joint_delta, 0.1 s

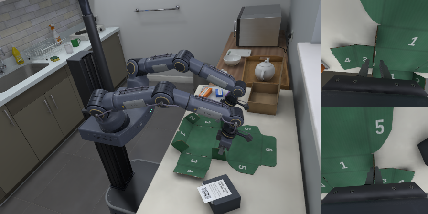R joints -9 81 -9 34 -9 82 10, 618 -115 60, -26 0 -97, 1 -100 0, 2. L joints -16 81 -35 42 17 90 2, 562 125 73, -45 0 -89, 1 -100 0, 30. Torso joints 580. Base. Camera 764 -940 899, -38 74 -55, 92 37 -14

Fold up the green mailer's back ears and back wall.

R487452495597494417512498 L500500500501500499500500 B500500500
